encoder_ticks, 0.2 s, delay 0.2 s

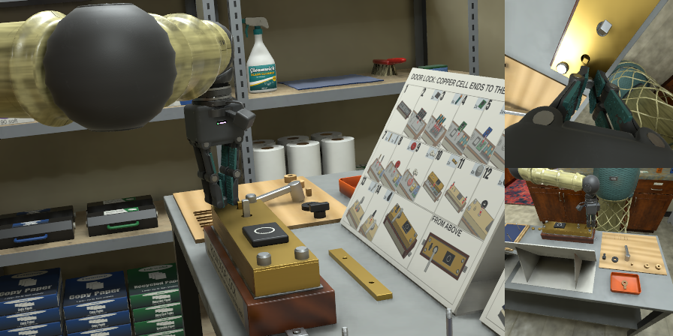R joints 89 44 89 124 -91 -89 150, 591 -89 103, 0 0 -100, -94 -33 0, 13. Torso joints 654. Camera 509 -1206 381, 12 97 -21, 99 -14 -8
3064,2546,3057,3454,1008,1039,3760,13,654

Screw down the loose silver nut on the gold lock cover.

3067,2546,3055,3454,1011,1040,3679,28,654
